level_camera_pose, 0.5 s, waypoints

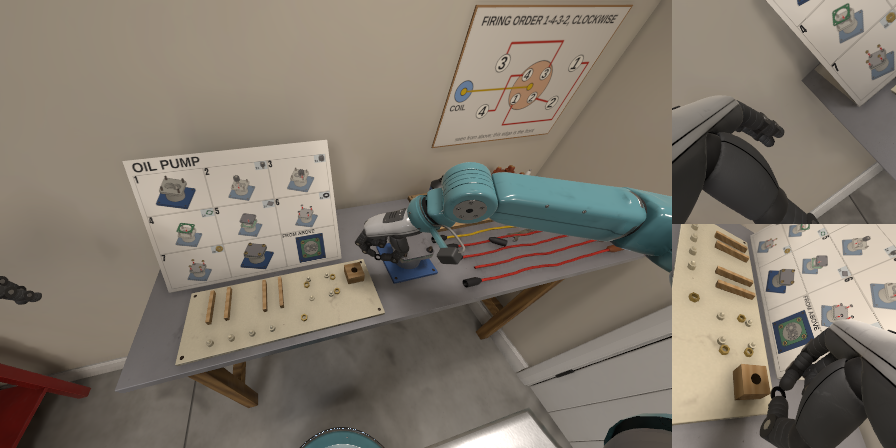R 90 392 298, -1 100 0, -90 -1 43, 3, tips 18 33 107, 18 58 108, 7 45 63. L -473 330 116, 0 100 0, 25 0 -97, 96, tips 15 12 123, 21 -106 124, 4 -106 125. Base. Head -14 44. Camera 481, 0 70 71, 100 0 0
R522598324499600500410499543003t500500500i500500500m500500500 L382583279500600500525500403096t500500500i500500500m500500500 B500500500 E500500

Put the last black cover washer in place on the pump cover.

R540601332500600500410500543000t500503498i501495498 B499500500
